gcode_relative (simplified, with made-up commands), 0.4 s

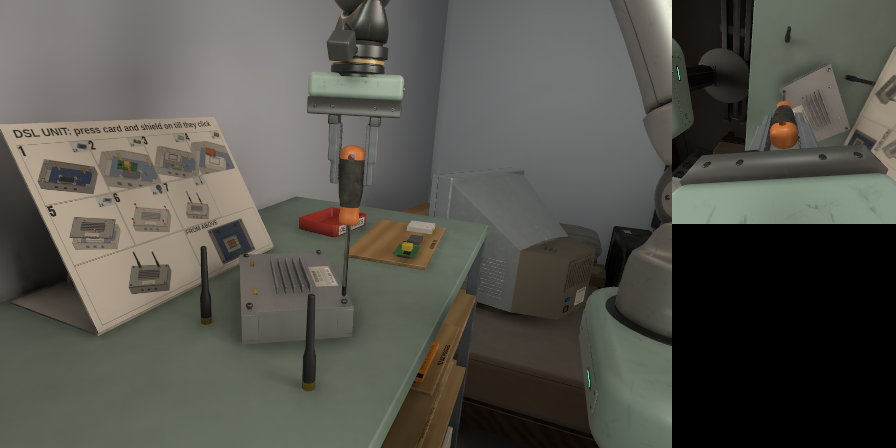R 446 125 225, 0 0 -100, 96 27 0, 31. Base. Camera 228 651 322, 39 -88 -28, -91 -42 4

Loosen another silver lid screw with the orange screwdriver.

G91 G1 X-0.9 Y1.3 Z0.0 A0.0 B0.0 C-51.5 S21.9
